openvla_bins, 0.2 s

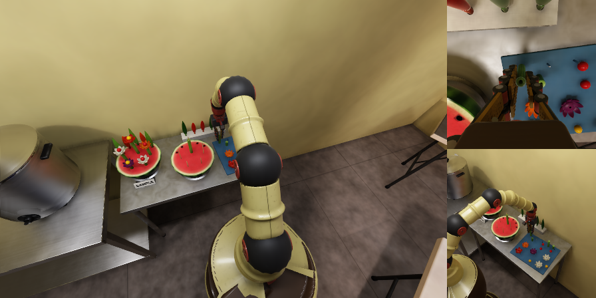R -26 -82 1176, 0 59 81, 96 -23 17, 14. Camera 982, 0 -59 -81

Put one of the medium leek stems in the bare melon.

127 116 110 128 128 128 0
